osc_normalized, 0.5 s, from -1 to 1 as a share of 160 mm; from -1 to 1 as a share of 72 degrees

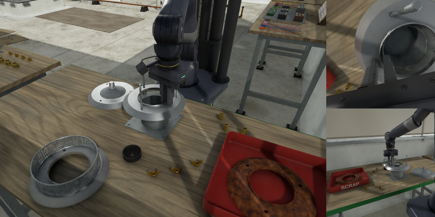R 431 173 115, -1 -1 -100, -4 -100 1, 14. Base. Camera 891 509 507, -64 -49 -60, -61 79 0

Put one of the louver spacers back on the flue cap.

[-0.011, 0.008, 0.252, 0.009, -0.001, 0.000, 0.75, 0.000, 0.000, 0.000]
